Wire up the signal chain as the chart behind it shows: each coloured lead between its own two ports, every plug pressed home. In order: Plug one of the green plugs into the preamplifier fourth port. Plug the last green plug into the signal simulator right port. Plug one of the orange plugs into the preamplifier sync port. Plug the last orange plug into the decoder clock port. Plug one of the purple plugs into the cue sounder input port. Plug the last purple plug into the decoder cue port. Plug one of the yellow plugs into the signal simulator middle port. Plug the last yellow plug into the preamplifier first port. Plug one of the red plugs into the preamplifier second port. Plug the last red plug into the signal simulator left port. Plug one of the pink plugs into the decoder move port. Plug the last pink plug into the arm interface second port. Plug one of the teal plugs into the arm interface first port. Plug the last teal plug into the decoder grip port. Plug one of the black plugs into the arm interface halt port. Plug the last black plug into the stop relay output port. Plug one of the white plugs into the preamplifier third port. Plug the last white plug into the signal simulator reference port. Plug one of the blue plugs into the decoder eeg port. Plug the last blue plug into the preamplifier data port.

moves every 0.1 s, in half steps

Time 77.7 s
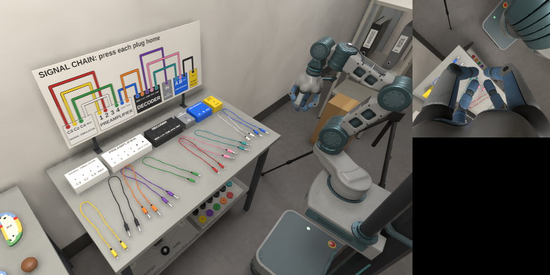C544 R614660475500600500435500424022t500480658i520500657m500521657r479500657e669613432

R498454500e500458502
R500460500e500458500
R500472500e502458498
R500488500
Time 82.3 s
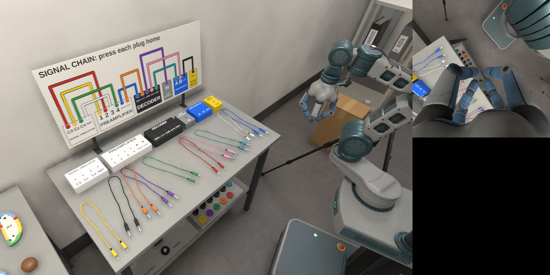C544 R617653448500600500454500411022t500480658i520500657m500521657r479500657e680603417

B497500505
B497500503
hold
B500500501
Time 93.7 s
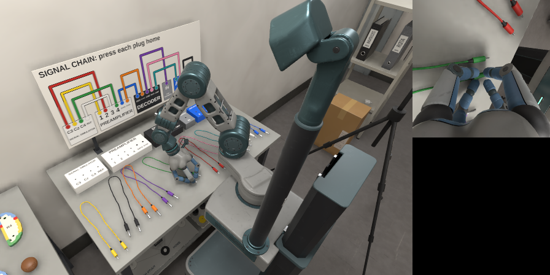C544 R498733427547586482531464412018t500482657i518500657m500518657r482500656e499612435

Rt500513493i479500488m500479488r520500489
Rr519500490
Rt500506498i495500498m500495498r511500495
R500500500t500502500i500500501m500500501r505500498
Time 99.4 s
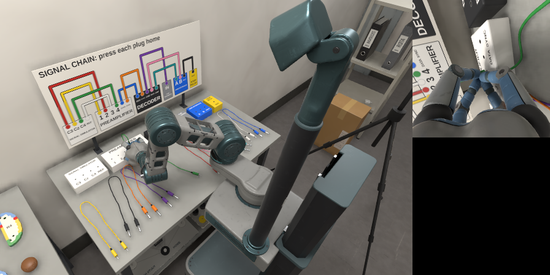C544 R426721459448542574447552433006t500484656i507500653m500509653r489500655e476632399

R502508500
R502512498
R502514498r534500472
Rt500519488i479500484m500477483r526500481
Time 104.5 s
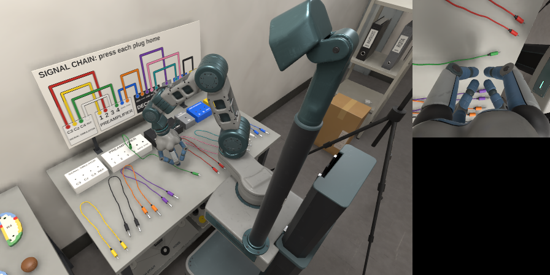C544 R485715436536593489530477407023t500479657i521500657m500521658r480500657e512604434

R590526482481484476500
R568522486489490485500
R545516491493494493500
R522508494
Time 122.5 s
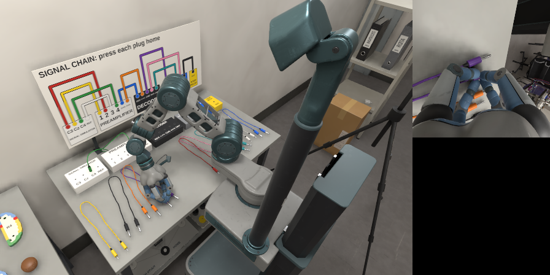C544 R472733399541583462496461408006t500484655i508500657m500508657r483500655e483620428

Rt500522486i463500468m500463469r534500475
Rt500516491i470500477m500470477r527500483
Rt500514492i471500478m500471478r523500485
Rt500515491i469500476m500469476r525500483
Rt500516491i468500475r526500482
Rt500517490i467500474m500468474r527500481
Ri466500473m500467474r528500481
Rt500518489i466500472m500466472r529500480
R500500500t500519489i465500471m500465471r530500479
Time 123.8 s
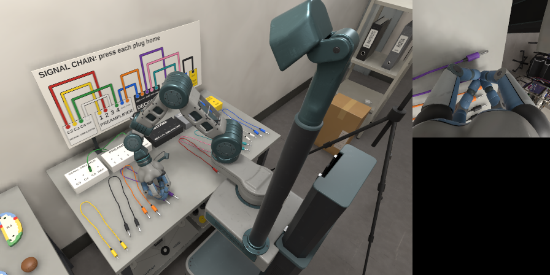C544 R468728400540583462494461408005t500485654i508500657m500508657r485500654e484618428

R422492510498510500500t500518489i465500472m500466472r529500479
R420496512498510500500t500521487i462500468m500463468r533500476
R422504512500508500500t500522486i461500465m500461466r534500474
R428510512500508500500
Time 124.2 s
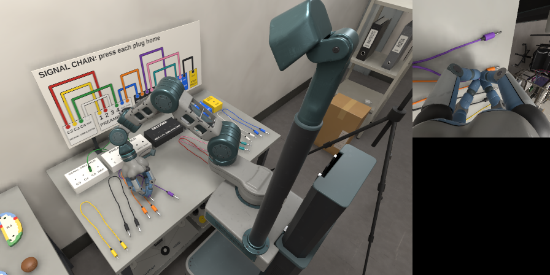C544 R451727402538583459488461409004t500485654i508500657m500508657r485500654e476625430

R451524508500506500500
R477534503i462500466m500462466
R494526501t500515491i472500477m500472477r525500483
Rt500502499i496500493m500496493r506500496
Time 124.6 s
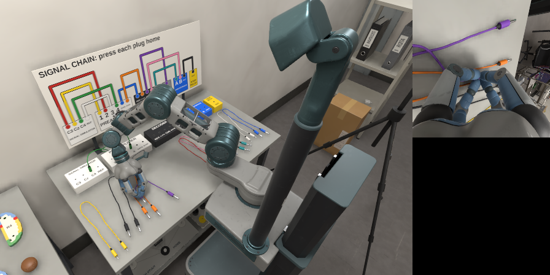C544 R445732403538583458486460409004t500485654i508500657m500508656r485500654e471632430

Rt500492503i514500500m500514500r492500502
Rt500490504i515500502m500516502r490500504
Rt500490504m500513503r488500504
Rt500494502r493500503
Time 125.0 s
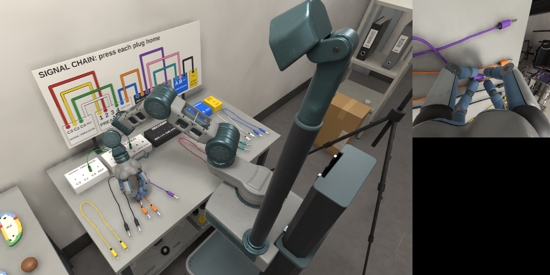C544 R445732403537583458486460409025t500478657i522500657m500522657r477500657e471632430

Rr498500500
R500502500t500495501
Ri501500500
hold
Rt500495502
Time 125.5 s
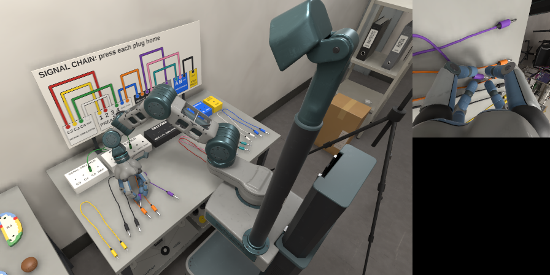C544 R445732403537583458486461409029t500476657i524500658m500524657r475500657e471632430

R500498502
R500490502r501500500
R502478500
R502464500t500501500
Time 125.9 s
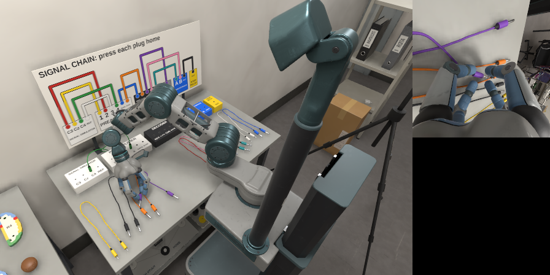C544 R445730404537583458486461409034t500472659i524500658m500524657r475500657e472630430

R500456500t500503499
R500458500t500503499
R500464500t500502499
R500476500
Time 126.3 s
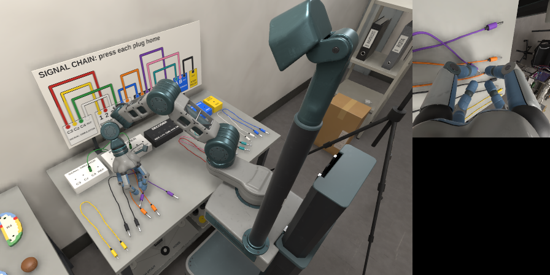C544 R445721404537583458486461409031t500475658i524500658m500524657r476500657e474626430

hold
R500498500
hold
hold
hold
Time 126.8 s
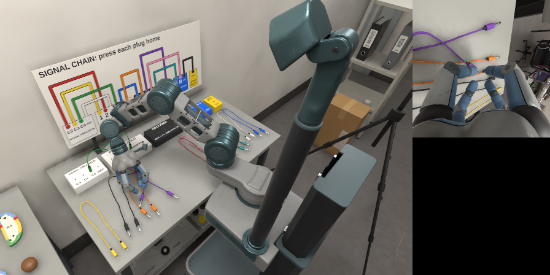C544 R445720404537583458486461409030t500475657i524500658m500524657r476500657e474626430

R513490484496502497500t500503499i496500498m500496499r503500499
R529482467493502494500t500509496i486500494m500486494r513500494
R545484452488502489500t500503499i494500498m500494498r505500498
R551496443482504486500t500508496i486500493m500486493r514500493
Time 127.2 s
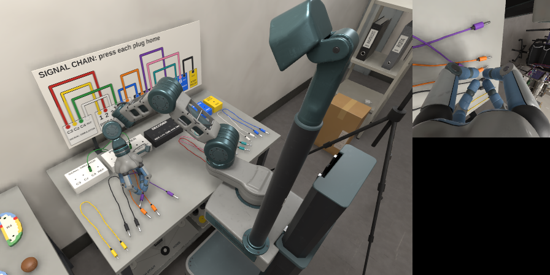C544 R450717397540579454483457411016t500481655i516500654m500515654r484500654e475623428

R546510446486504487500t500498501i502500501m500501501r498500501
R537516459491502492500t500505498i493500497m500493497r507500497
R523512476t500496502i504500503m500504503r495500503
R510506492t500503499i495500498m500496498r504500498
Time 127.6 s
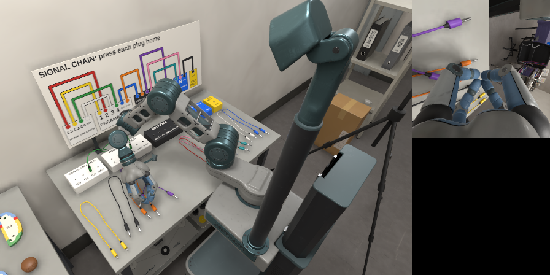C544 R458719388544573448479452415010t500483654i512500653m500512653r487500653e475623426

Rt500495503i509500504m500509504r491500504
Rr492500504
R500500500
Ri504500502r497500502
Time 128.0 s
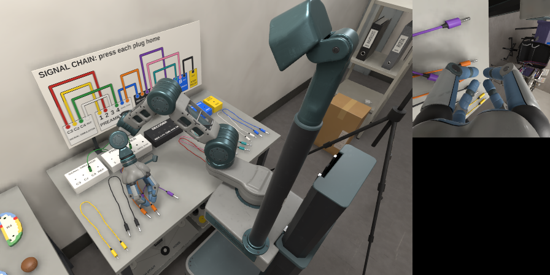C544 R458720388544573448479452415022t500479657i520500657m500520657r479500657e475623426

hold
R504510503
R509528508
R514542513
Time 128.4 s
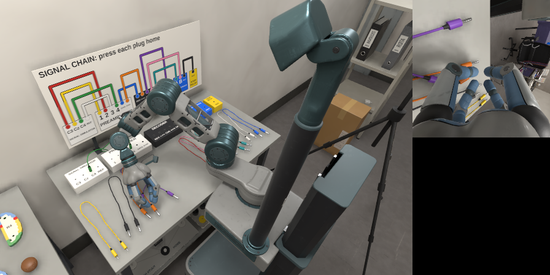C544 R459722389544573448479452415023t500479657i522500658m500521657r479500658e475624427

R514550511
R511548508500500500500
R505540505
R502526502
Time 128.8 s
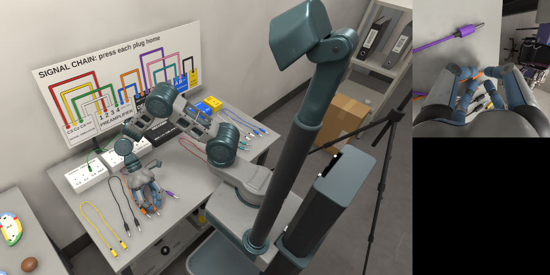C544 R461732391544573447479452415023t500479657i522500658m500521657r479500658e472629429

hold
Ri499500500
Rt500504498i490500495m500491496r508500496
Rt500510495i481500490m500481491r517500491
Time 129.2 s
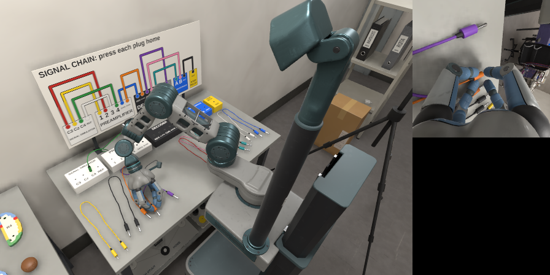C544 R461733391544573448479452415020t500480656i519500657m500519657r481500656e472630429

Rt500514493i477500487m500477487r523500487
Ri483500490r523500487
Ri487500492r521500488
Rt500516492i483500489m500483489r525500485
Rt500523486i473500480m500473479r535500475
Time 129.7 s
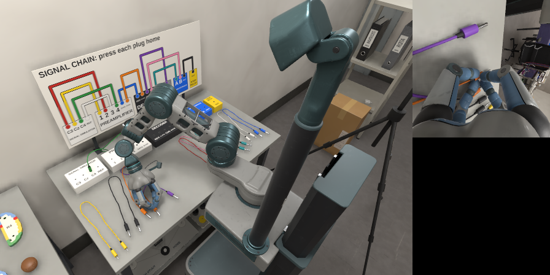C544 R461733391544573448479452415007t500483655i508500651m500509652r484500655e472630429

Rt500524485i472500478m500472478r537500473
hold
Rm500472478r536500473
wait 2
R500480508502500500500
R498458520505502503500
R499440543514504511500t500519489i478500484m500478484r530500479
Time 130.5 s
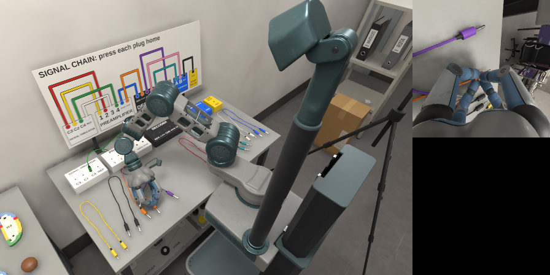C544 R461729393543575449479453414007t500483655i508500651m500509652r484500655e474626429

R501432566525504517500t500514493i486500491m500485490r523500486
R503426584538506524500t500511495i489500493m500488493r520500489
R503426593547506530500t500515492i484500489m500484489r524500485
R503430593552508533500t500518490i480500486m500480486r528500482
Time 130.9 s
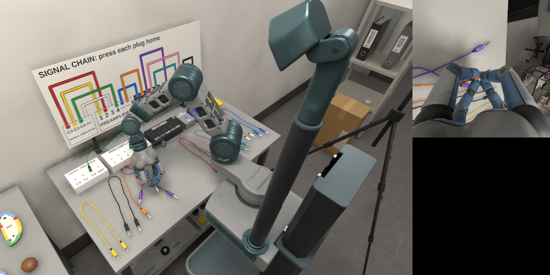C544 R461715409526591468481472406008t500482655i509500652m500509652r483500655e496608428

R502438590554508534500t500521488i477500483m500477482r532500478
R498446589556508534500t500523485i474500479m500473478r535500474
R494454589556508534500t500524484i472500477m500472477r536500472
R485462591556510534500t500524485i473500478
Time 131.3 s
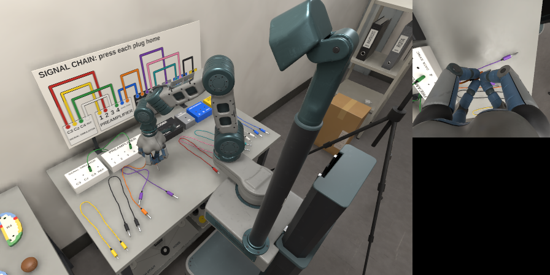C544 R460704429501600504478504403007t500483655i508500651m500509652r484500655e519599424

R477472593556510536500r536500472
R466486597558508536500
R457500599558508535500
R446512601554508534500
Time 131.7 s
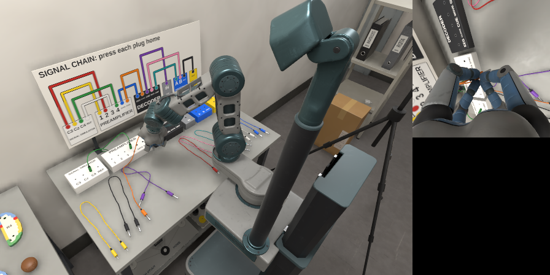C544 R453700451479588542466534412007t500483655i508500651m500509652r484500655e521599421

R439522598549508531500
R438536583538506524500
R444550564525502517500
R464554537514500509500
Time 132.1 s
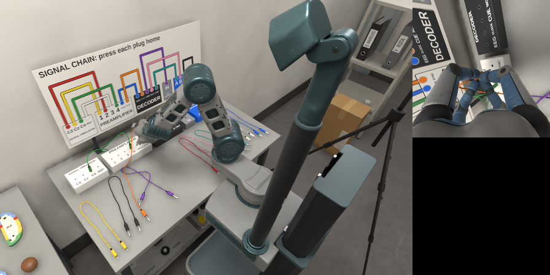C544 R440707469468569565456549425007t500483655i508500651m500509652r484500655e500606418

R484548517
R493532503502500502500
R498520500t500521487i475500481m500475480r534500475
R500514500t500516491i482500487m500482487r527500482
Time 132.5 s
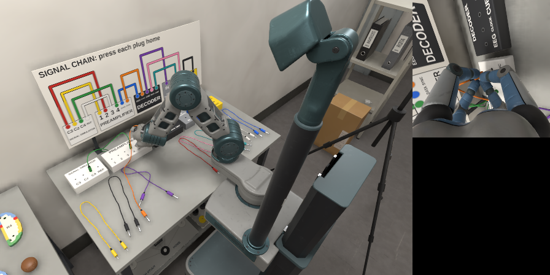C544 R438714472467567566455550426007t500483655i508500651m500509652r484500655e492611418

R500512500t500511495i489500494m500489493r519500489
R500510498t500509496i493500496m500492495r516500491
R500506500
R500504500i492500495
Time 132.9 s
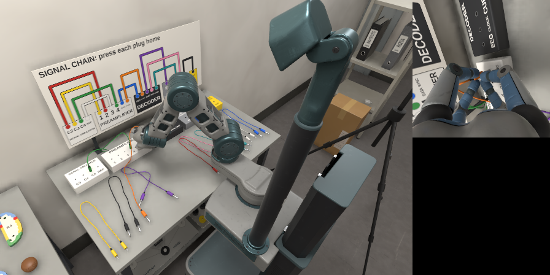C544 R438716472467567566455550426009t500482656i509500652m500510652r483500656e490612418

hold
hold
hold
R500506500498500500500
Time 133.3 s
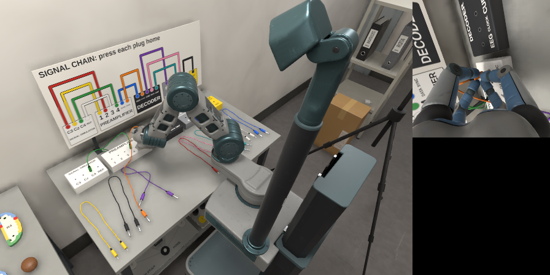C544 R438716472467567566455550426009t500482656i509500652m500510652r483500656e490612418

R500512500
R500516500496500497500
R500516500495500497500
R500518500493500496500t500513493i487500492m500487492r521500488
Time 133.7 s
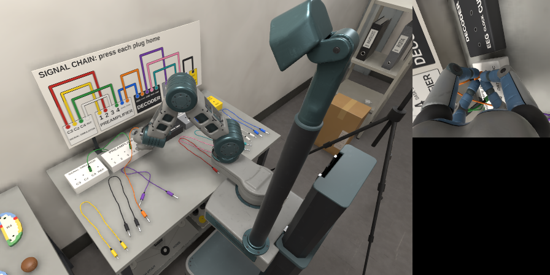C544 R438719471468569564455549425009t500482656i509500652m500510652r483500656e489613419

R500518500493500496500t500516492i483500489m500483489r525500485
R500520498491500496500t500518490i480500486m500480486r529500481
R500522498489498494500t500521487i477500482m500476482r532500477
R500526498489498494500t500523486i474500479m500473479r535500474
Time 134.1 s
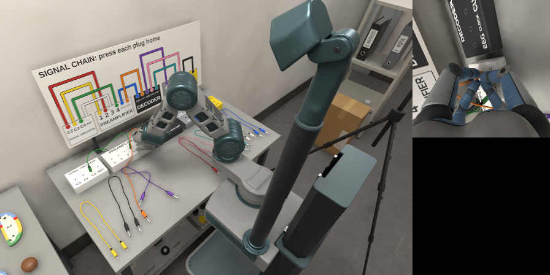C544 R438722471469573561457546422007t500483655i508500652m500509652r484500655e489613421

R500522498489500494500t500524485i473500478m500472477r536500472
R502522498489500494500i472500478r536500472
R502522498r535500473
R502524498493500494500
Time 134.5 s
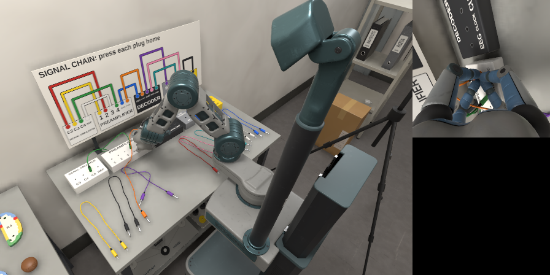C544 R438723471470576558457544421006t500484654i508500651m500509652r486500654e490613422

hold
hold
R500510500498500498500t500522486i473500478m500472478r534500474
R500500500500500500500t500515491i482500487m500481486r525500483
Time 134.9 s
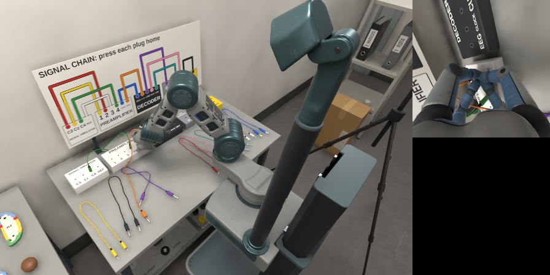C544 R438723471471576558457544421006t500484654i508500651m500509652r486500654e490613422

R500496500t500502499i501500499m500500499r506500496
R500492500t500492503i516500506m500515505r491500503
R503488496t500490503i517500505m500516505r488500503
R506484491t500490503r487500503
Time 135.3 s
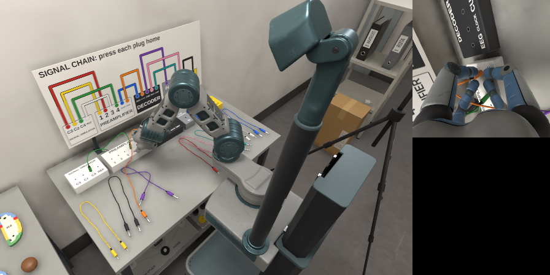C544 R439721470470576558457544421027t500476657i521500656m500522656r478500656e491612422

R514480474t500494502i508500502r491500502
R521476455498500500500t500499501i503500501r498500501
R529468430485504495500t500501500r501500500
R532464413467510491500
